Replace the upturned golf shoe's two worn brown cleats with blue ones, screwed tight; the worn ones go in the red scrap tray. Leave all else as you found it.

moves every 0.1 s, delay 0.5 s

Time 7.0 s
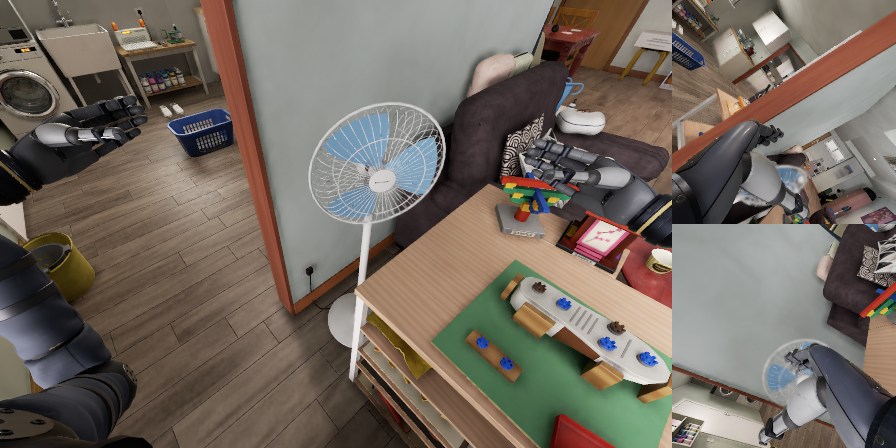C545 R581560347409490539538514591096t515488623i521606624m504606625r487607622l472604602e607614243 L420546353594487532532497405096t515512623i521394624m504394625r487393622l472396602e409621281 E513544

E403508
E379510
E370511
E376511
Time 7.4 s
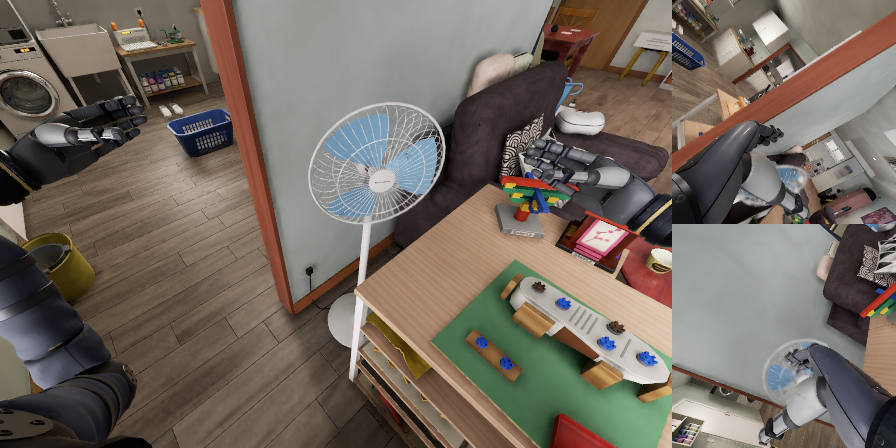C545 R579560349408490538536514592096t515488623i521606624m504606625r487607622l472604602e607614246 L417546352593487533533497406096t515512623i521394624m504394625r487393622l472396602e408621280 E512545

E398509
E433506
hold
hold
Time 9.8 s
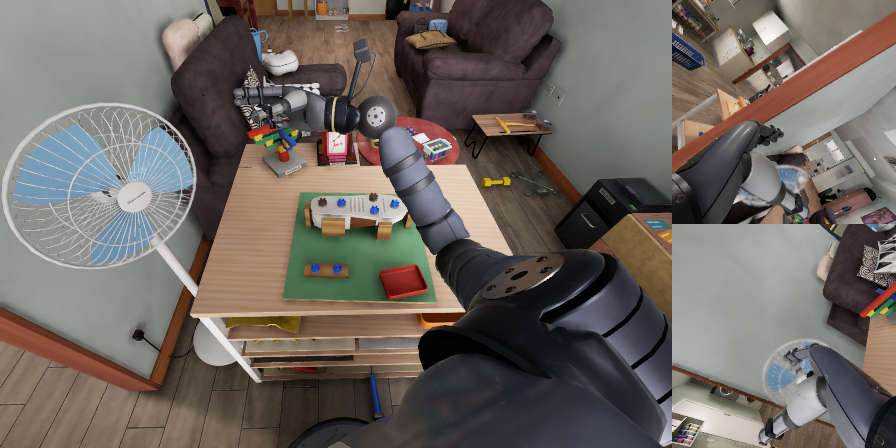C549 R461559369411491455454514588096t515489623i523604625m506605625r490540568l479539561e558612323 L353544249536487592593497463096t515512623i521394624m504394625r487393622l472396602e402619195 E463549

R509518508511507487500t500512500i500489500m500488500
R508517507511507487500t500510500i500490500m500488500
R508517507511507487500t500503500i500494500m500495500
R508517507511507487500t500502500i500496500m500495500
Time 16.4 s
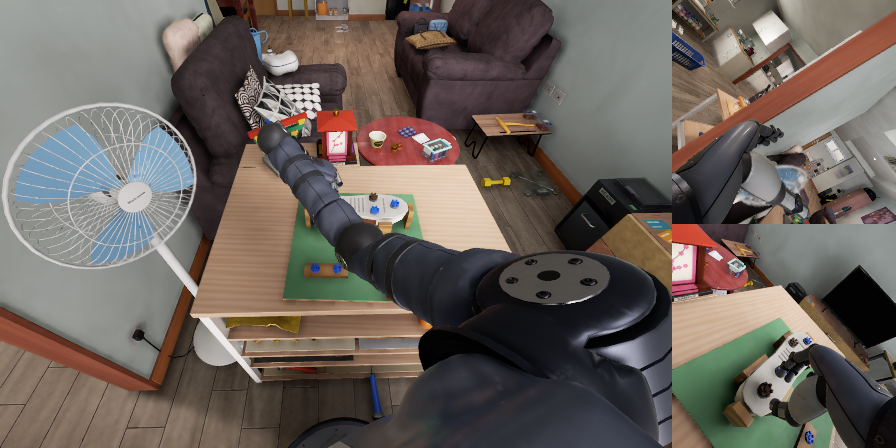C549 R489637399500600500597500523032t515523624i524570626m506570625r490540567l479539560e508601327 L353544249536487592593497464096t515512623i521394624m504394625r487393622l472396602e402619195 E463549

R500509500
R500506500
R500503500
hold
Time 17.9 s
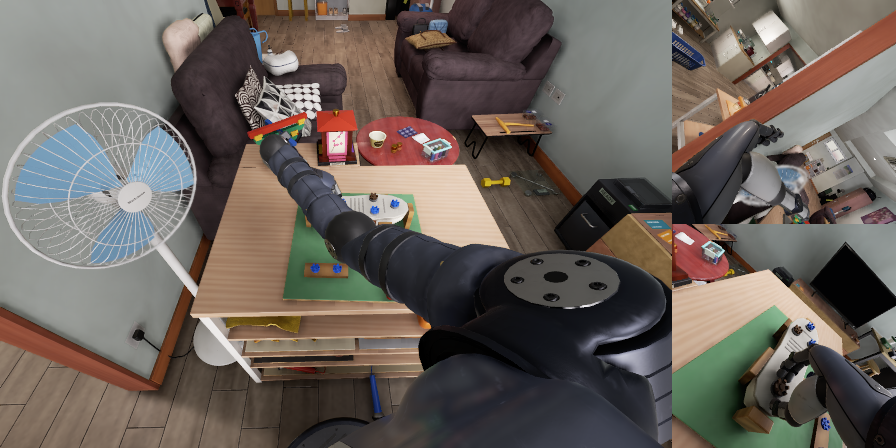C549 R489646400500600501599500511032t515523624i524570626m506570625r490540567l479539560e506598328 L353545249536487592593497464096t515512623i521394624m504394625r487393622l472396602e402619195 E463549

Rt501506498i499495498m500497498
Rt501515496i499489497m500491497r500500497l501500498
Rt502523492i498486496m499488495l501500497
Rt503524492r500500497
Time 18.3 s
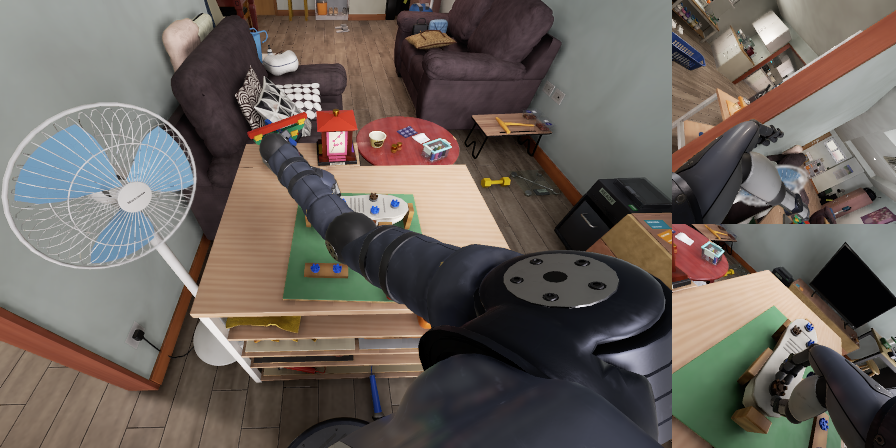C549 R489645400500600501599500511019t515529625i524564626m506563626r490540566l479539560e506599328 L353544249536487592593497463096t515512623i521394624m504394625r487393622l472396602e402619195 E463549

R500499500500499500500r500500497l501500498
R500499500500493500500r500500497l501501498
R500499501500486500500i498487496r500500497l500500498
R500499501500483500500r500500497l500500498
R500499501500483500500
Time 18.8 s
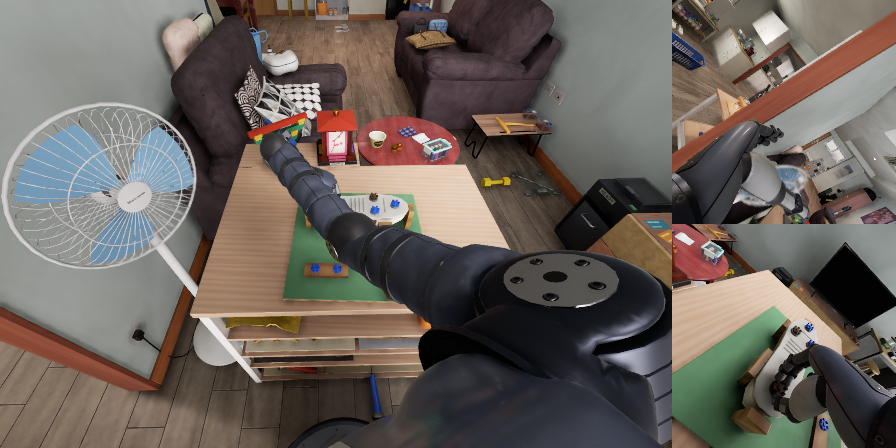C549 R489645400500600501599500511016t515530624i524562625m506562625r490540563l479539557e506599328 L353544249536487592593497463096t515512623i521394624m504394625r487393622l472396602e402619195 E463549

R500499501500482500500t499523491m500491496r500501498l500501498
R499500502500482500500
R499500502500482500500
R499499502500482500500t494522492i498486495m501493497r499501499l500501499
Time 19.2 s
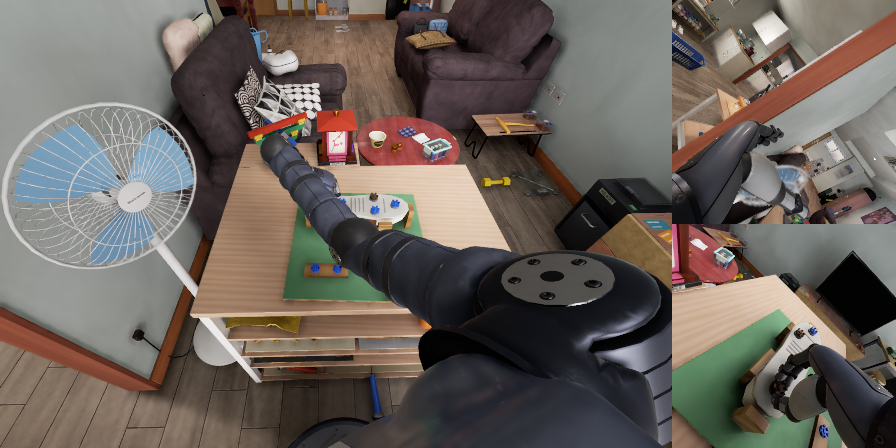C549 R489645400500600500597499525016t517531624i524563626m506561624r490540560l479540554e509604326 L353544249536487592593497463096t515512623i521394624m504394625r487393622l472396602e402619195 E463549

R499500502500482501500
R500500502500482501500t491522492r500501499l500501499
R500500503501481500500
R499500503501482500500t489522491m500495498r500501499
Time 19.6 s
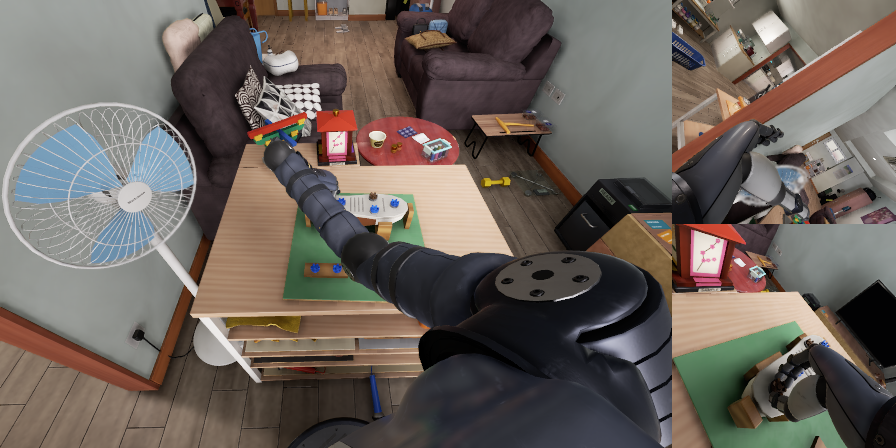C549 R489645400501600500587499549015t521531624i524563626m505559624r490541558l479540552e515610323 L353544249536487592593497463096t515512623i521394624m504394625r487393622l472396602e402619196 E463549

R499499502501489501500
Rt488522491r499501499
hold
hold
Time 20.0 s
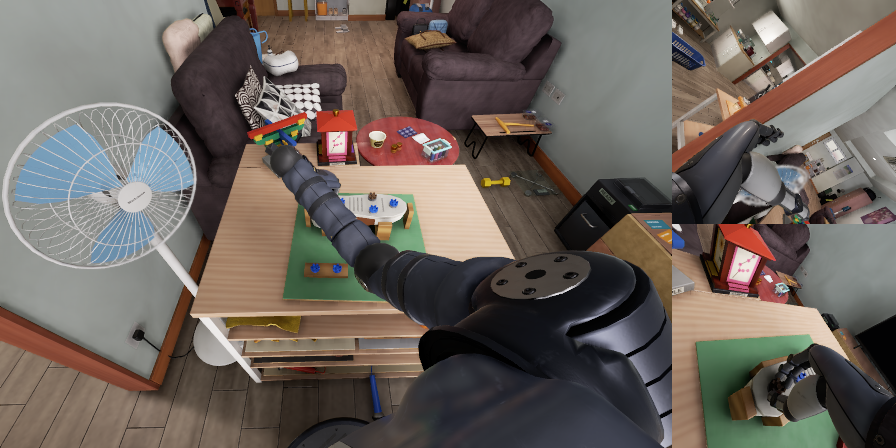C549 R489645400501600500572500570015t522531624i525563626m506558624r490541557l478542551e521614321 L353544249536487592593497463096t515512623i521394624m504394625r487393622l472396602e402619196 E463549

R500499503t495517494i497489496m501496498
R500498503t499506498i499496499m501499499
R498496503t500499500i500501500m500501500
R497494503t500498500i500502500m500502500
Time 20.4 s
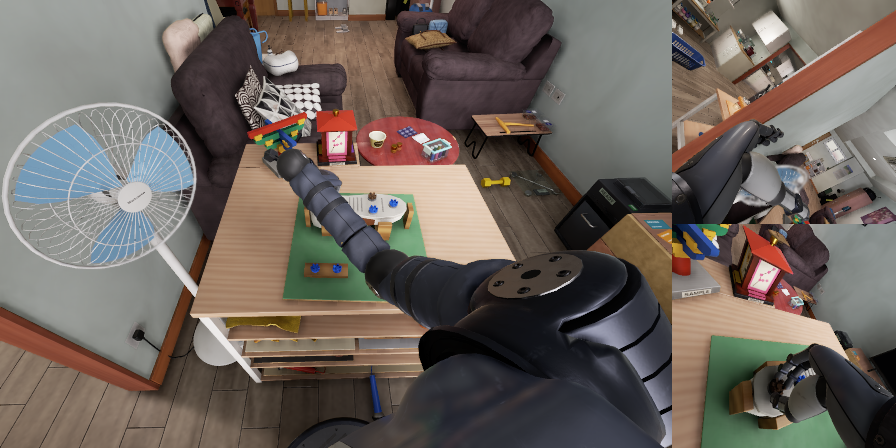C549 R489645400501600500562499579015t517531624i526563626m505558624r490542556l478542551e524616320 L353544249536487592593497463096t515512623i521394624m504394625r487393622l472396602e402619195 E463549

Rt500497500i500503500m500504500
Rt500496500i500504500m500504500
R499498501t500496500i499505500m501507500r500499504l501498502
Rt499498500i498503499m501508500r500499503l501497503
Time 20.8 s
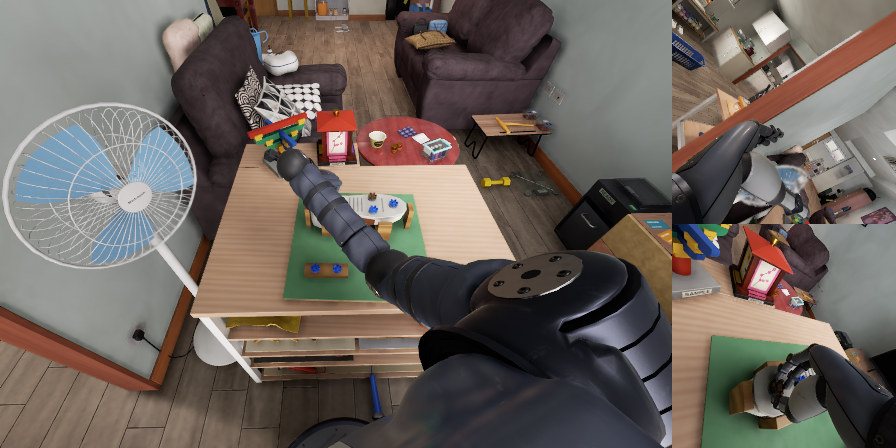C549 R489645400501600500562499579016t517530624i526564626m504558624r490542556l478542551e524616320 L353544249536487592593497463096t515512623i521394624m504394625r487393622l472396602e402619196 E463549

R500500500499500500500m502505501r500498507l501498505
Ri499500500m501501501r500500504
Rt499500500r500500503l500500503
Rr500500502
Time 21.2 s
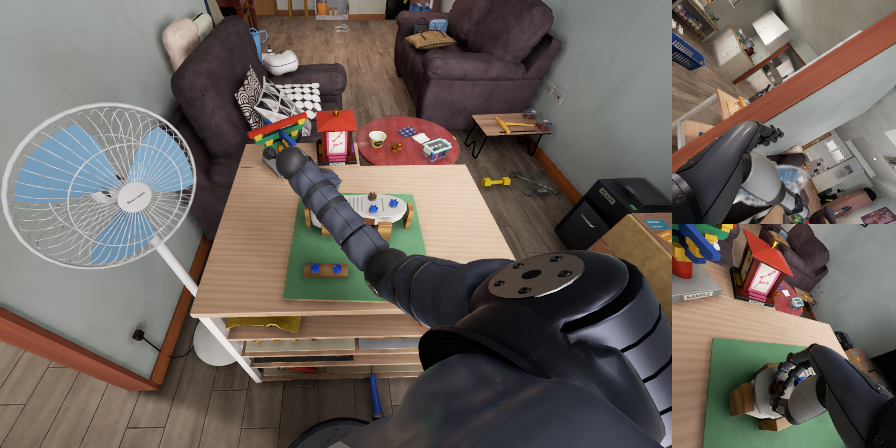C549 R488643401500600501562499579024t517526624i526567626m504564624r490542556l478542551e523615320 L353544249536487592593497463096t515512623i521394624m504394625r487393622l472396602e402619195 E463549

Rr500500502l500500502
Rr500500502
Rr500500502l501500502
R501500500500501500500t500499501i499499500
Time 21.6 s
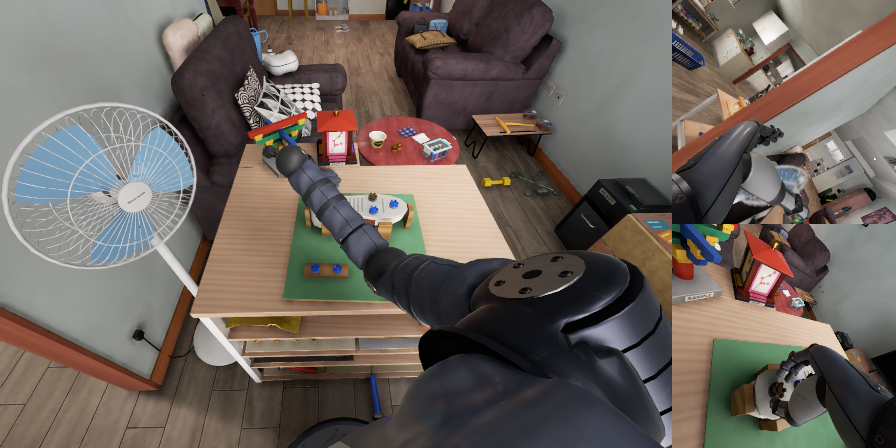C549 R488643401500600500561500579029t516525624i524570625m506569625r490541563l479539556e523615321 L353544249536487592593497464096t515512623i521394624m504394625r487393622l472396602e402619195 E463549

R501499500500508500500t500503499i499497499m500498499
R501498499500516500500t500501500i500499500m501500500
R499498499500523500500
R500499500500527500500m500501500
R500501500500525500500
R500503500500520500500t500503500i500495500m500496500
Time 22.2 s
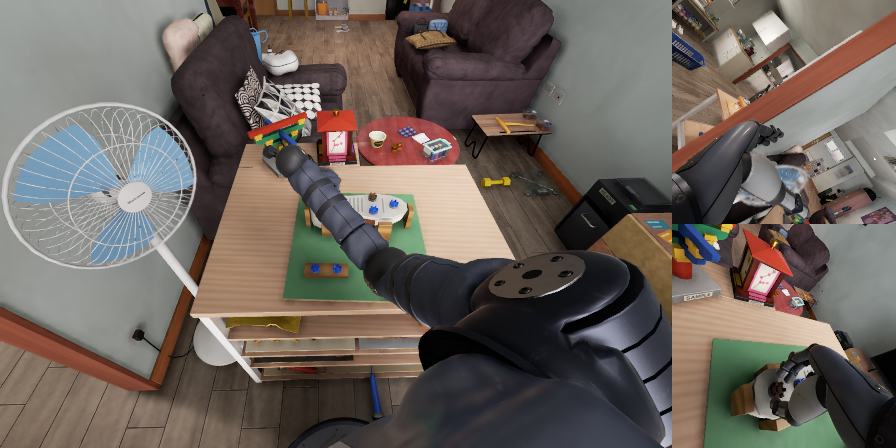C549 R488643401500600500565500576028t515525624i523568625m506568625r490541566l479539559e522614321 L353544249536487592593497463096t515512623i521394624m504394625r487393622l472396602e402619195 E463549

R500503500500511500500t500504500i500494500
Rt500504500i500494500m500495500
R500501500500501500500t500501500i500494500m500495500
Rt500499500i500499499m500495500
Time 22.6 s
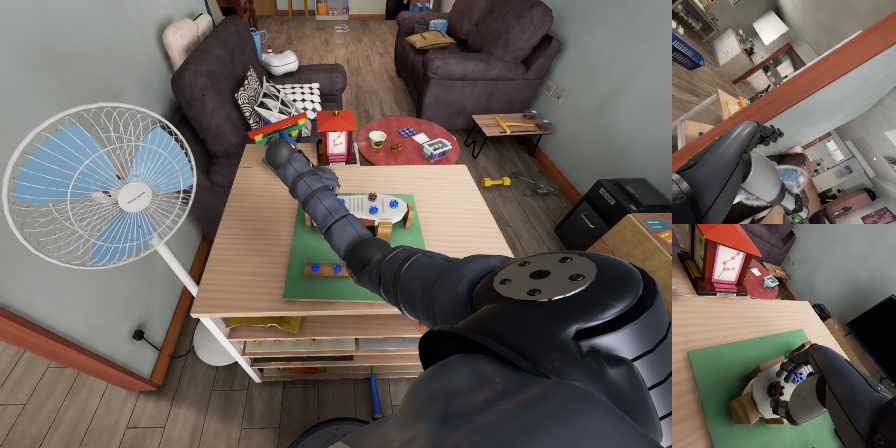C549 R488643401500600500588500547028t515525624i524568626m506569625r490541566l479539559e513608323 L353545249536487592593497464096t515512623i521394624m504394625r487393622l472396602e402619195 E463549

R500502500t500504499i499497499m500499499
R500502500500498500500t501511497i499495498m499497498r500500498l500500498
R500502500500491500500t501516496i498492498m499495497r500500497
R500502500500482500500t501516496m500494498l501500497
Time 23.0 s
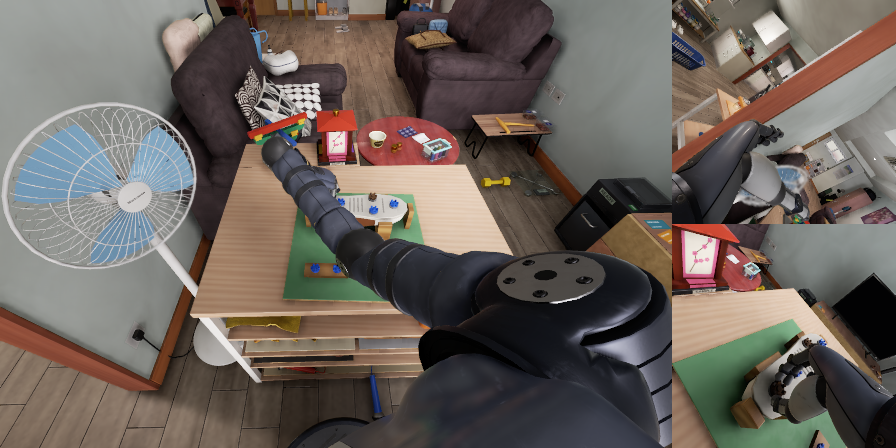C549 R488644401500600500593500538020t515528624i524563626m507564625r490541566l479539559e510606325 L353544249536487592593497464096t515512623i521394624m504394625r487393622l472396602e402619195 E463549

R501502500500468500500i499491498m500494498r500500497
R501502500500456500500t501514496i499491497r500500497l501501497
R501502500500450500500e548522490
R500502500500448500500r500500497l500500498
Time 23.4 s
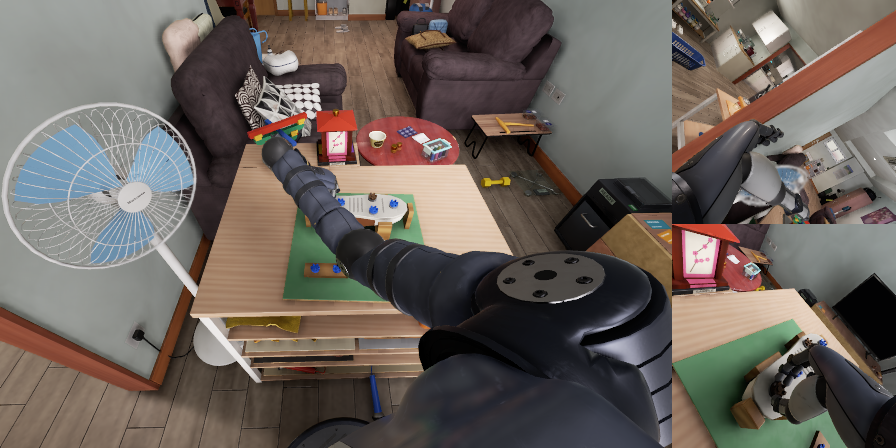C549 R488644401500600500590500543018t515529624i524562625m506563625r490541564l479539558e512607324 L353545249536487592593497464096t515512623i521394624m504394625r487393622l472396602e402619195 E463549

R500502500500448500500l500500498
R500502500500448500500
R500502500500448500500r500501498l500501498
R500502500500448500500
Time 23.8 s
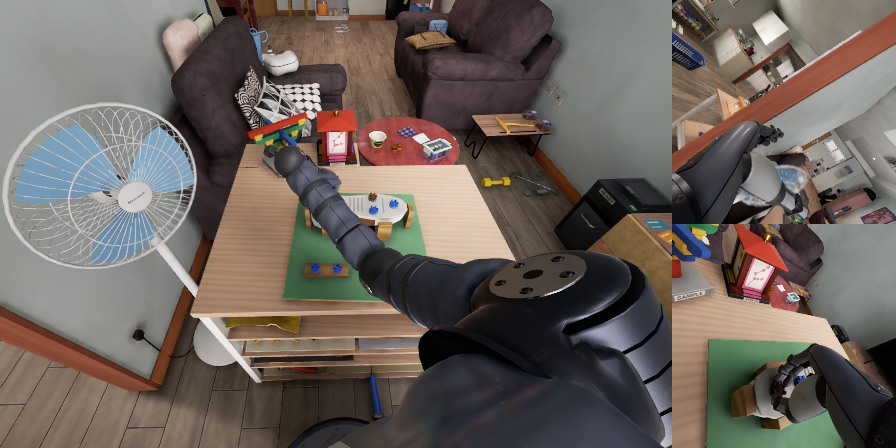C549 R488644401500600500552500586017t516530624i524562625m506562625r490541561l479540555e526617320 L353545249536487592593497463096t515512623i521394624m504394625r487393622l472396602e402619196 E463549

R500502500500448501500
R501502500500448501500t500514496r500501498l500501499
R500502500500448500500
R500502500500449500500
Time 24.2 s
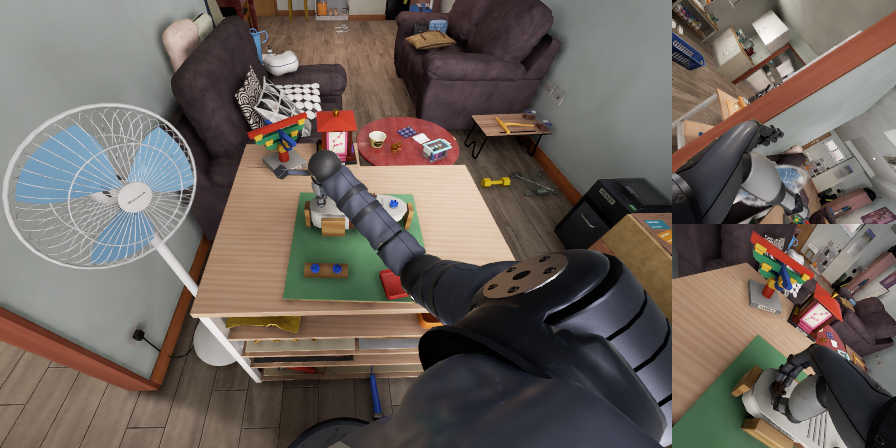C549 R488644401501600500477500597017t516530624i524562625m506562625r490541558l479540552e546618320 L353545249536487592593497463096t515512623i521394624m504394625r487393622l472396602e402619196 E463549

R501502500499449501500
R500502501499449501500
R500502501500453501500
R500502500500457500500
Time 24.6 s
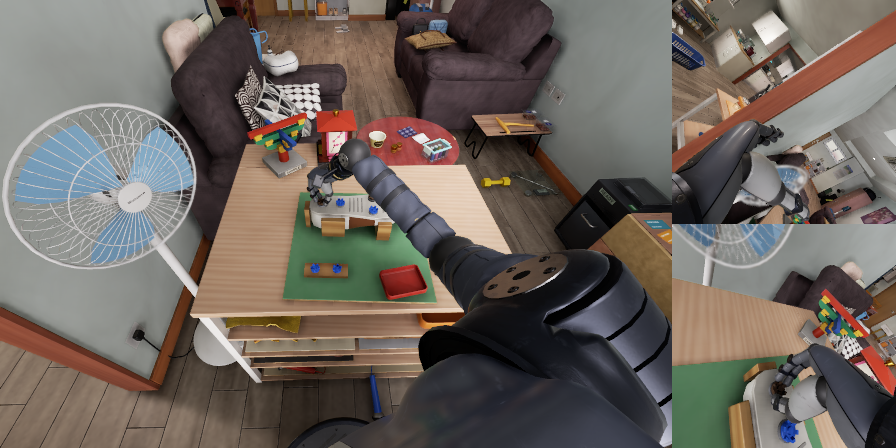C549 R488644401501600500416501554017t516530624i524562625m506562625r490542556l478541551e555609327 L353545249536487592593497463096t515512623i521394624m504394625r487393622l472396602e402619196 E463549

R500501500500467500500t499508498i499496499m500497499
R500500500500483500500t500501500i500499500m500499500
Rt500499500i500501500m500501500
Rt500498500i500503500m500503500
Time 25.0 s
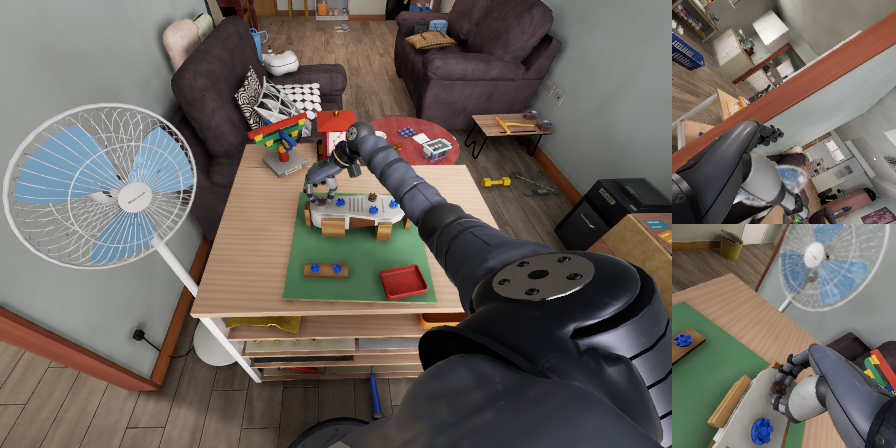C549 R488644401500600500401500484017t516529624i524562625m506562625r490542556l478541551e545597338 L353545249536487592593497464096t515512623i521394624m504394625r487393622l472396602e402619196 E463549

Rt499497500i500504500m500504500
hold
Rt500499500i500503500m500502500r500499502l500499501
Rt499500500m500502500r500497503l501498503
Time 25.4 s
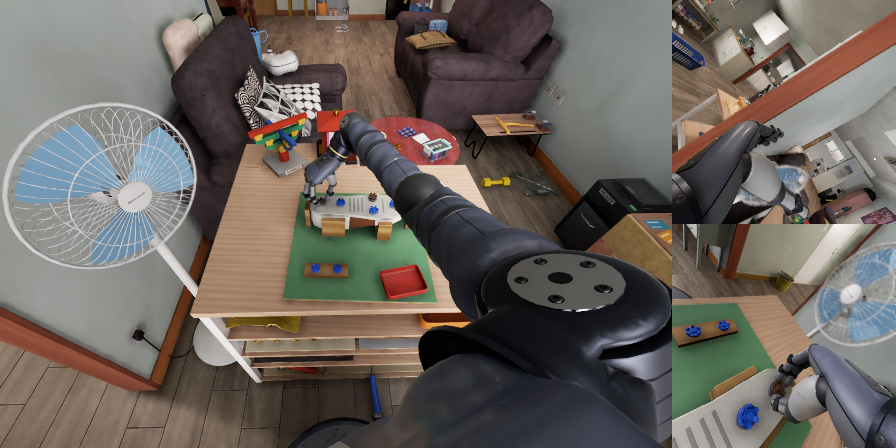C549 R488644401500600500411500455020t516528624i524563626m506563625r490542556l478541551e536589343 L353545249536487592593497464096t515512623i521394624m504394625r487393622l472396602e402619195 E463549

Rr500499505l501498505
R500499500r500499504
hold
Rr500501504l500500502
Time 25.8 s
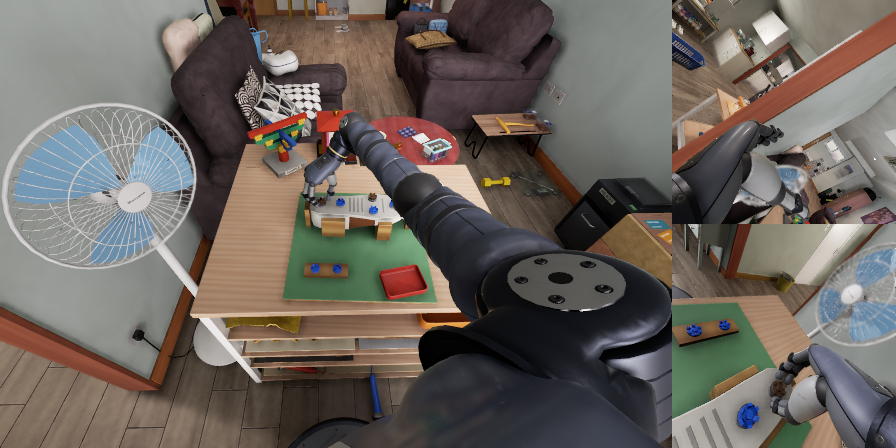C549 R488644401500600500411500455026t516525624i524567626m506566625r490542556l478541551e536589343 L353545249536487592593497464096t515512623i521394624m504394625r487393622l472396602e402619195 E463549

hold
Rr500501503l500500502
Rr500500502l500500502
R500497499500507500500
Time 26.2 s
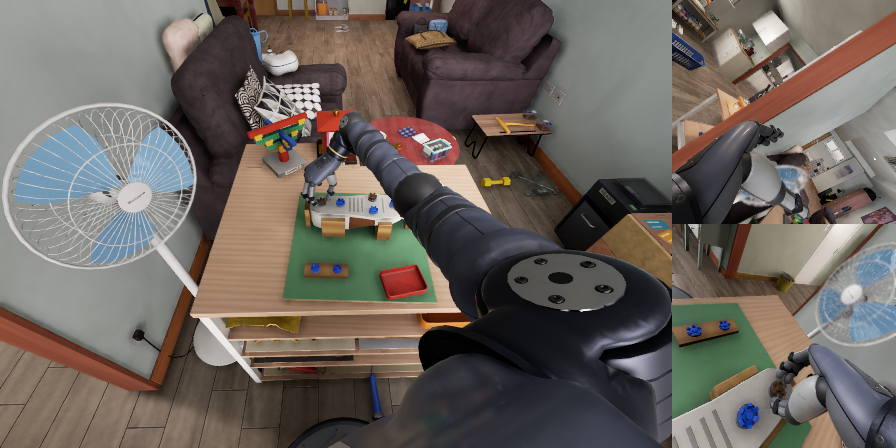C549 R488644401500600500411500455027t515525624i524568625m506568625r490540561l479539556e536589343 L353545249536487592593497464096t515512623i521394624m504394625r487393622l472396602e402619195 E463549

R500495500500517500500l500500501
R501496500500531500500
R501498500500544500500
R501499499500551500500
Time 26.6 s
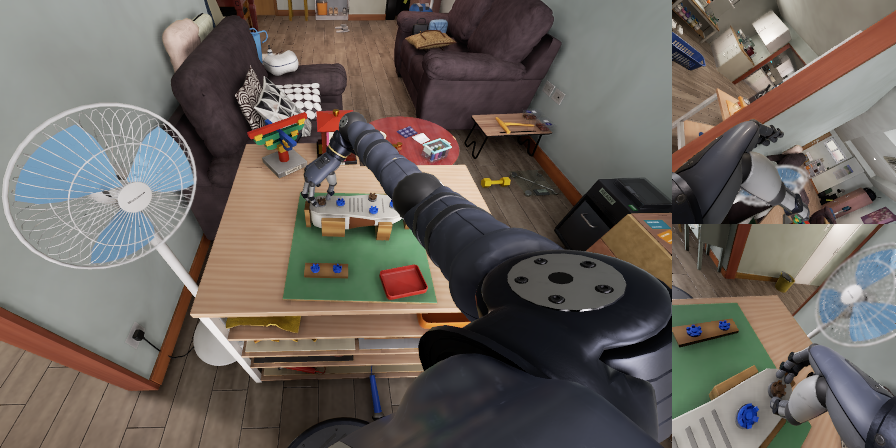C549 R488644401500600500411500455027t515525624i524568625m506568625r490541565l478539558e536589343 L353545249536487592593497464096t515512623i521394624m504394625r487393622l472396602e402619195 E463549

R500499499500552501500e527528473
R499500499500552501500
R498500499500552501500
R498500500500553500500
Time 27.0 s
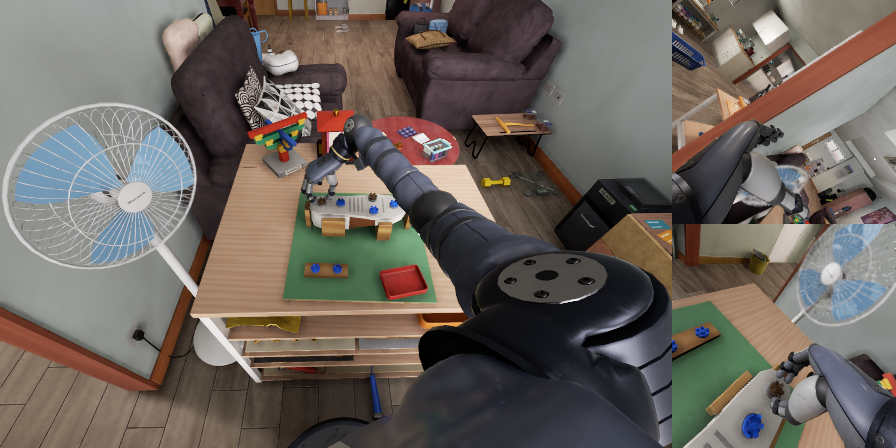C549 R488643401501600500400501497027t515525624i524568625m506568625r490541566l478539559e549600336 L353545249536487592593497463096t515512623i521394624m504394625r487393622l472396602e402619195 E463549

R499500500500554500500
R499500500500555500500
R499499500500556499500
R499499500500556499500
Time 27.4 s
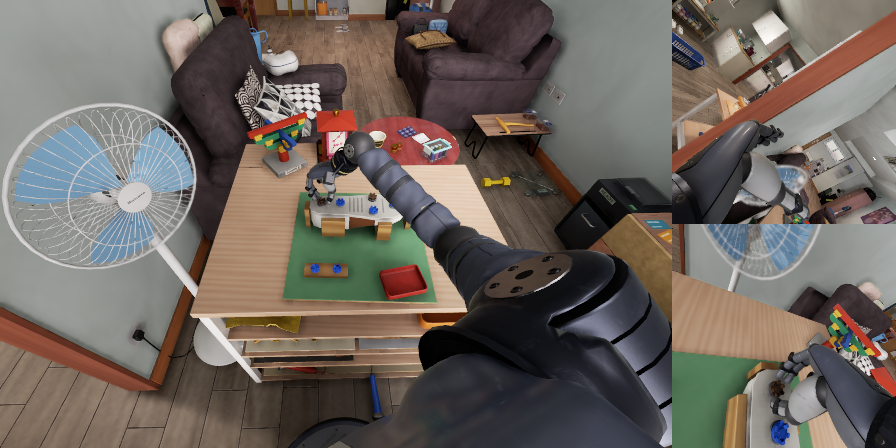C549 R489643400500600500427500569027t515525624i524568625m506568625r490541566l478539559e557610326 L353545249536487592593497463096t515512623i521394624m504394625r487393622l472396602e402619195 E463549

R499500500500555499500
R499501500499555499500
R499500499499555499500
R498500499499546499500
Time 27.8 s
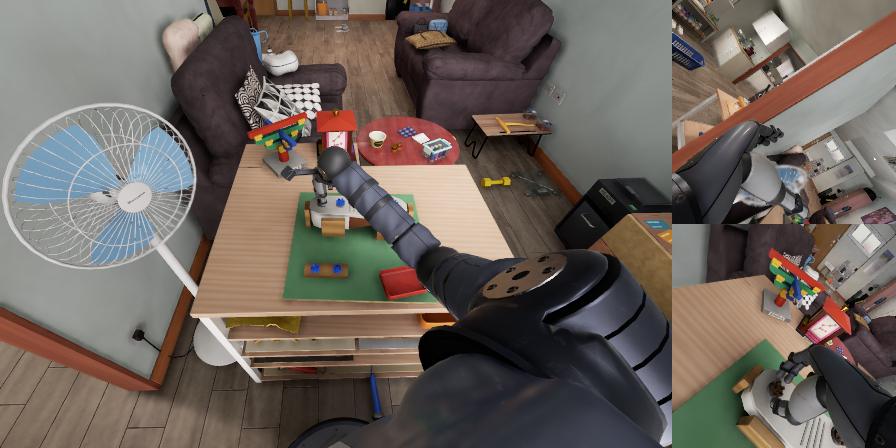C549 R488642401499600500501500600027t515525624i524568625m506568625r490541566l478539559e544617321 L353544249536487592593497464096t515512623i521394624m504394625r487393622l472396602e402619195 E463549

R498502498499531499500t500501500i500499500
R499503498499517499500t500505500i500495500m500496500
Ri500495500
R500501500t500505500i500494500m500496500
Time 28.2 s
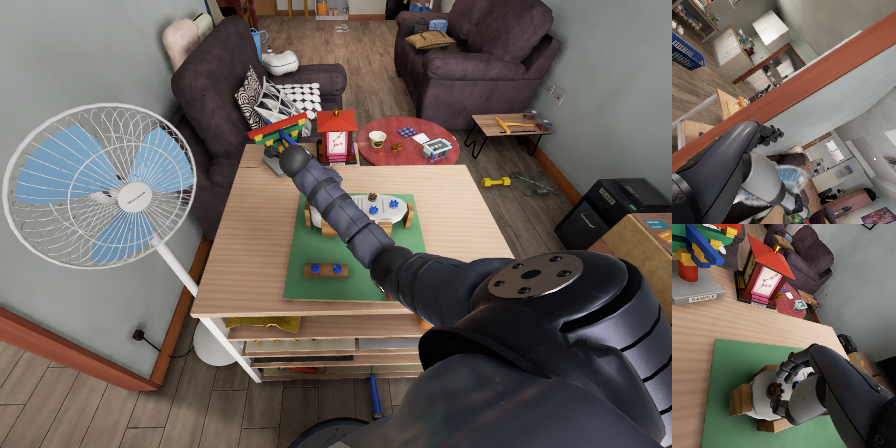C549 R489643401499600501574500567027t515525624i524568625m506568625r490541566l478539559e521613322 L353545249536487592593497464096t515512623i521394624m504394625r487393622l472396602e402619195 E463549

R500501500500500500500t500499500m500496500
R500501500i499500500m500496501
R500502500t500503499i499497499m501500500
R499502500500495500500t501510498i499495499m500499499r500500499
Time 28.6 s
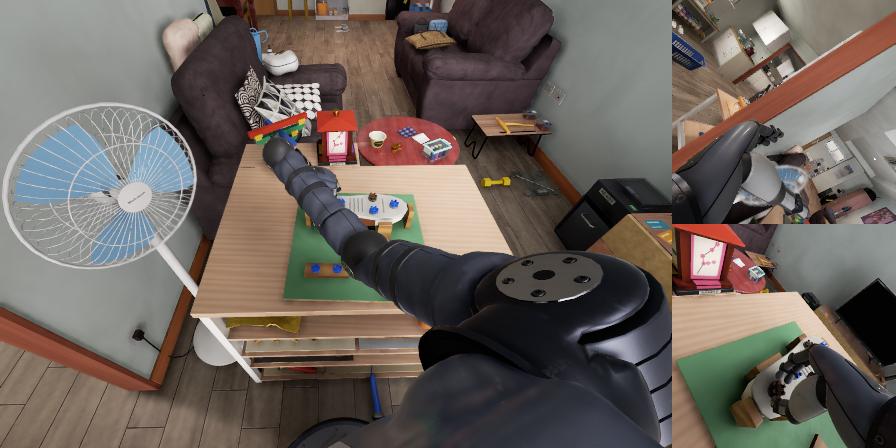C549 R488643400500600500591500542021t515528625i524564626m506565625r490541566l478539559e512607325 L353545249536487592593497464096t515512623i521394624m504394625r487393622l472396602e402619195 E463549

R499502500500487500500t501516496i499492498m500496497r500500497l501500497
R500502500499474500500t502517495i499490497m499493497
R500502500499460500500r500500497
R500502500500451500500i498490497r499500497l501501498e548522491
R500502500500449500500l501501498
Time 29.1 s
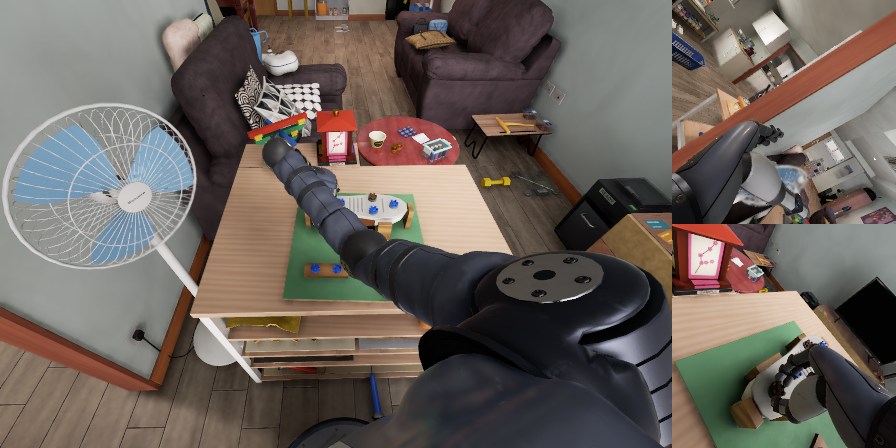C549 R488644401500600501590500544019t515529624i524563626m506563625r490541566l478539559e513607324 L353545249536487592593497463096t515512623i521394624m504394625r487393622l472396602e402619195 E463549

R500502500500449500500r500500497l500501498
R500502500500448500500
R500502500500448500500t501516495r500501497l500500498
R500502500499449501500
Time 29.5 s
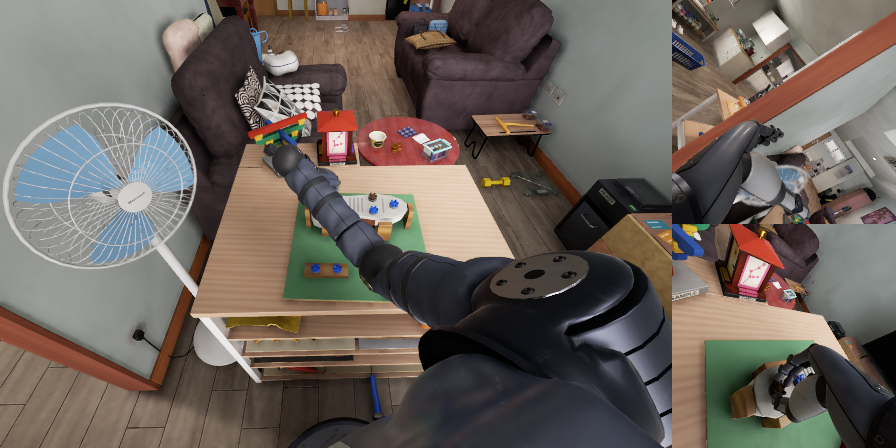C549 R488644401500600500555500583017t515530624i524562626m506562625r490541562l479539556e527615321 L353545249536487592593497463096t515512623i521394624m504394625r487393622l472396602e402619196 E463549

R500502500499449501500r500501498l500501498
R500502500500448501500
R500501500500448501500t500516496r500501498
R500501500500449500500
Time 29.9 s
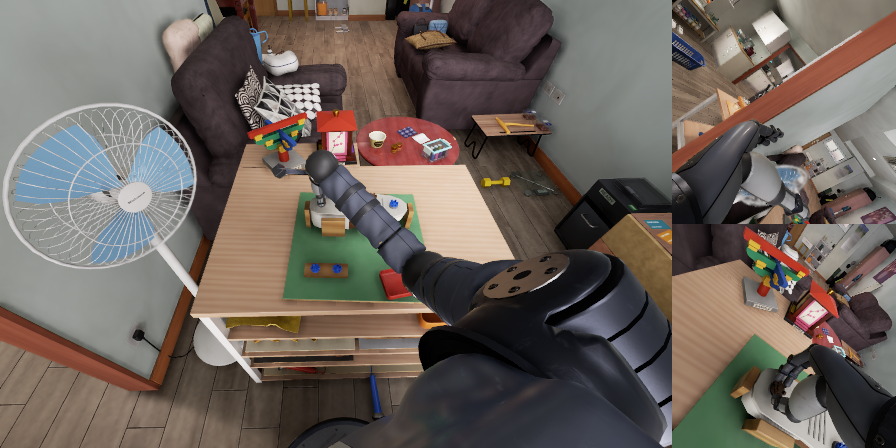C549 R488644401501600500482500598017t515530624i524562626m505562625r490541559l479540553e546617321 L353545249536487592593497463096t515512623i521394624m504394625r487393622l472396602e402619196 E463549

R500502500500449500500
R500502500500449501500
R500502500499452501500
R499502500499456500500
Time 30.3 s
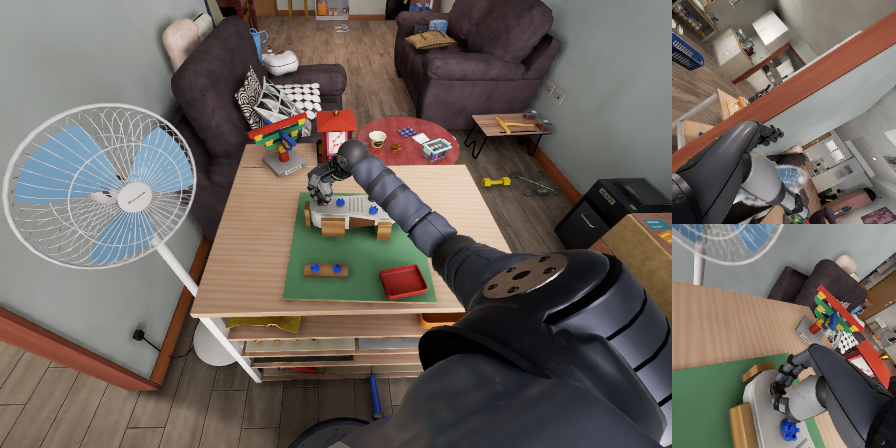C549 R488644401501600500419501559017t515530624i524562626m505562625r490542557l478541552e557609327 L353544249536487592593497463096t515512623i521394624m504394625r487393622l472396602e402619196 E463549

R499501500500462500500t500512497i499493498m500496499
R500500500500477500500t500504499i500498499m500499499
R500500500500491500500t500499500i500501500m500501500
Rt500498500i500502500m500502500
